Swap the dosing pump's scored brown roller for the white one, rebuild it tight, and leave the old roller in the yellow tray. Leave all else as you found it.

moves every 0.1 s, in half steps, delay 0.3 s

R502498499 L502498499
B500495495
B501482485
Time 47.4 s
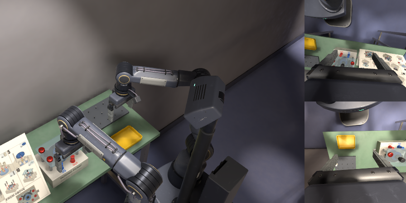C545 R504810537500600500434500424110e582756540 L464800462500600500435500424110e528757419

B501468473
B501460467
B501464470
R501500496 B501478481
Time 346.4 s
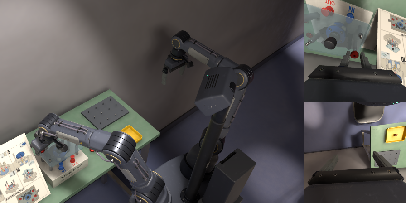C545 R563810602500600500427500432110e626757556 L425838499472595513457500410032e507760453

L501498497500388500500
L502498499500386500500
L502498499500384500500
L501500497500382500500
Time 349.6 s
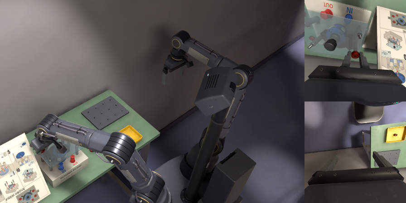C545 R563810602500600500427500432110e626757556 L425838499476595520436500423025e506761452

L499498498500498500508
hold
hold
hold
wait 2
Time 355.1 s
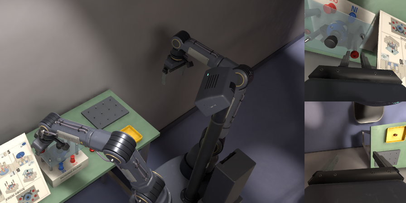C545 R563810602500600500427500432110e626757556 L425838499471595510466500406032e507760454

L502500499500388500500
L502498499500382500500
L502498499500382500500
L501498497500382500500
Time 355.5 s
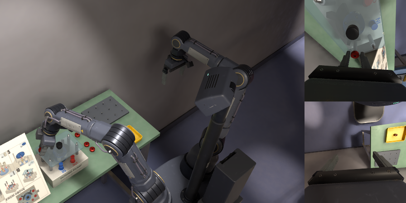C545 R563810602500600500427500432110e626757556 L425838499471595489534500406032e505761460

L502500499500386500500
L502500499500386500500
L502500499500386500468
L502498499500418500500
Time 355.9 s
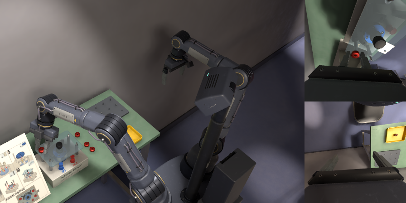C545 R563810602500600500427500432110e627757556 L425838499494595470598500478032e496766478

L501498497500460500500
hold
hold
L499498498501532502500
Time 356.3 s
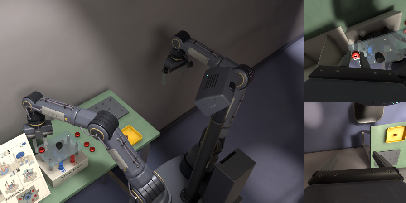C545 R563810602500600500427500432110e627757556 L426838499512595471593499537025e490772484

L499498498501580502500
L499498496501610502500
L499498496501616502500
L499500496500614500500
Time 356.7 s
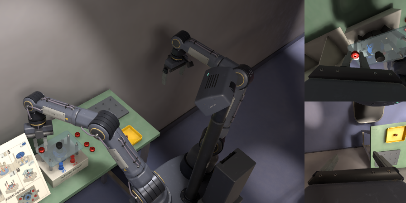C545 R563810602500600500427500432110e627757556 L426838499504595469599499511025e493769482

L499500498500616500500
L499500498500616500500
L499500498500616500500
L499500496500612500500
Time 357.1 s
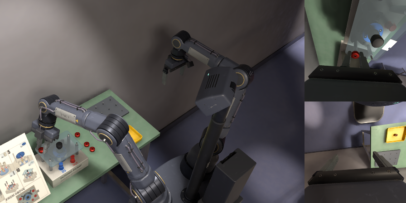C545 R563810602500600500427500432110e627757556 L425838499479595477572500431025e501763470

L499500496502610499500
L499498496502604499500
L499498498501602502500e503504465
L499498498501588502500e492508469
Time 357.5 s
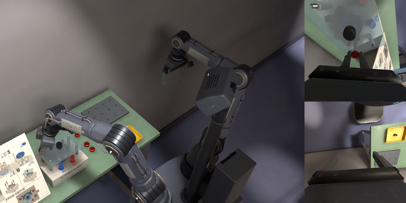C545 R563810602500600500427500432110e626757556 L425838499470595501495500400025e506760457

L499498498501552502500
L499498498501518502500
hold
hold
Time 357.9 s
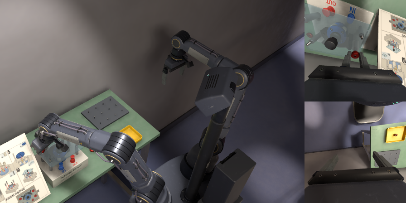C545 R563810602500600500427500432110e626757556 L425838499476595519438500422025e506761451

L499498498500500500510
L499498498500500500508
hold
hold
hold
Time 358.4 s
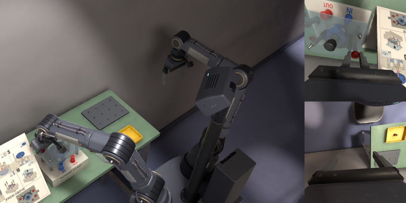C545 R563810602500600500427500432110e626757556 L425838499477595519436500423025e506761451

hold
L502498499500488500500
L502500499500452500500e509494514
L504500499500418500500
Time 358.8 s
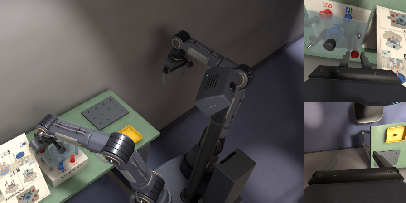C545 R563810602500600500427500432110e626757556 L425838499477595519436500423033e506761451

L504498501500400500500e503496533
L501498497500396500500
L500498500500394500500
L501500497500386500500
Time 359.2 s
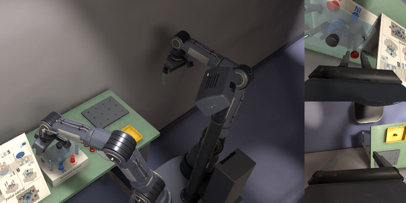C545 R563810602500600500427500432110e626757556 L425838499471595508475500403033e507760456

L502498499500382500500
L502498499500384500500
L502498499500384500500
L502498499498384501500
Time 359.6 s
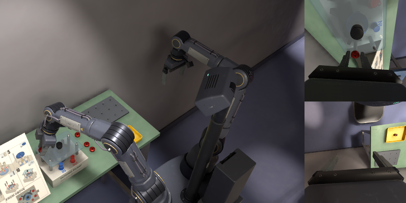C545 R563810602500600500427500432110e626757556 L425838499474595483554500416033e502762467

L502500499498382501500
L501500497500386500467
L501500497500416500500
L501498497500462500500
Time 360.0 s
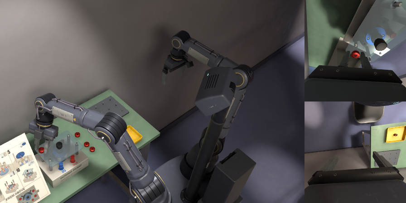C545 R563810602500600500427500432110e627757556 L425838499497595469599500489033e494769482

L504498499
hold
hold
hold
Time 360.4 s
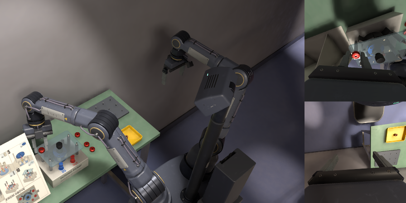C545 R563810602500600500427500432110e627757556 L426838499512595471593499537025e490772485

L499498498501530502500
L499498498501578502500
L499498496501610502500
L499498496500614500500
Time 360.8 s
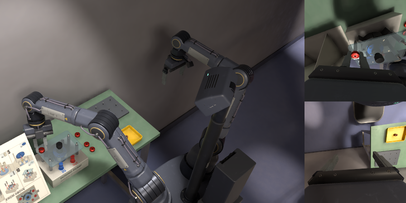C545 R563810602500600500427500432110e627757556 L426838499510595470595500530025e491771485

L499498496500614500500
L499498498500616500500
L499498496500618500500
L499498496502618499500
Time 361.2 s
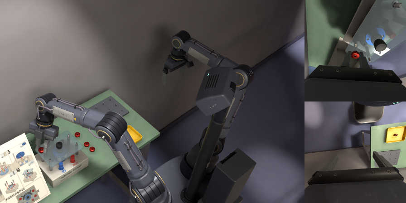C545 R563810602500600500427500432110e627757556 L425838499484595473586500449025e499764474

L499498496502612499500
L499498496501608502500
L501498497499606503500
L503498497498602501500e502502468
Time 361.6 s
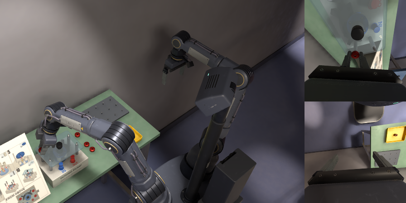C545 R563810602500600500427500432110e626757556 L425838499470595496515500401025e506760460

L503498497498594501500e490508470
L502498495500558500500
hold
hold
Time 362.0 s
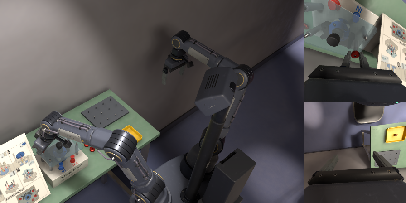C545 R563810602500600500427500432110e626757556 L425838499474595518443500418025e506761452

L501498496498500501513
hold
hold
hold
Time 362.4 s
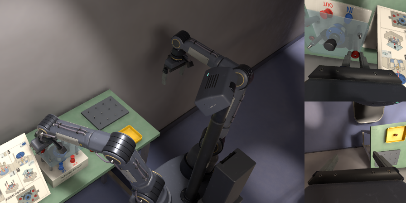C545 R563810602500600500427500432110e627757556 L425838499476595520437500423025e506761451

hold
L502490499
L503474501
L515460507499500498500
